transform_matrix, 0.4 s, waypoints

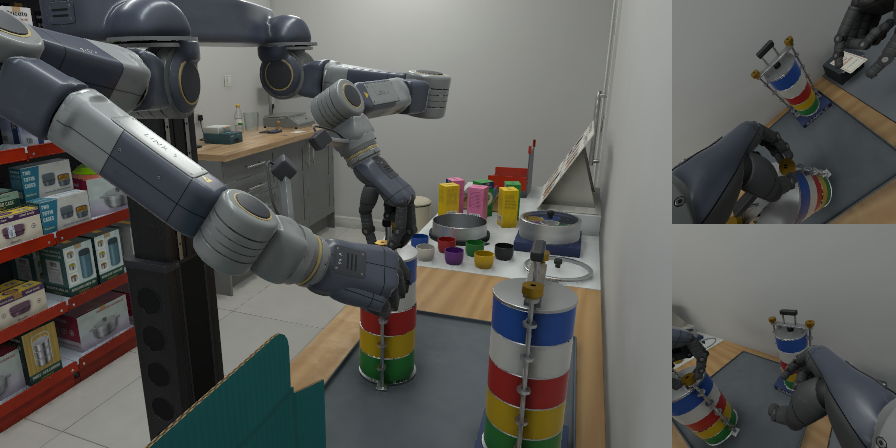R 447 -260 287, -8 71 -70, 98 20 9, 24, tips 15 19 125, 15 74 125, 6 43 74, -10 40 66, -21 39 59. L 389 -67 286, -12 1 -99, -99 9 12, 18, tips 16 -30 124, 24 -62 125, 6 -63 125, -10 -40 61, -21 -40 56. Base. Camera 660 -882 575, -38 88 -29, 92 39 -2
right matrix: -0.203 0.975 -0.085 0.447 0.674 0.202 0.711 -0.260 0.710 0.087 -0.698 0.287; gripper: 0.024; thumb: 0.015 0.019 0.125; index: 0.015 0.074 0.125; middle: 0.006 0.043 0.074; ring: -0.010 0.040 0.066; little: -0.021 0.039 0.059
left matrix: -0.090 -0.989 -0.122 0.389 -0.996 0.089 0.014 -0.067 -0.003 0.122 -0.992 0.286; gripper: 0.018; thumb: 0.016 -0.030 0.124; index: 0.024 -0.062 0.125; middle: 0.006 -0.063 0.125; ring: -0.010 -0.040 0.061; little: -0.021 -0.040 0.056
base: 0.000 0.000 0.000

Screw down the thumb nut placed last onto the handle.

right matrix: -0.204 0.975 -0.085 0.447 0.674 0.202 0.710 -0.259 0.710 0.087 -0.699 0.288; thumb: 0.015 0.020 0.124
left matrix: -0.793 -0.605 -0.074 0.389 -0.610 0.787 0.096 -0.066 0.001 0.121 -0.993 0.286; gripper: 0.003; thumb: 0.015 -0.039 0.122; index: 0.023 -0.056 0.124; middle: 0.006 -0.059 0.123; ring: -0.010 -0.040 0.058; little: -0.021 -0.040 0.052
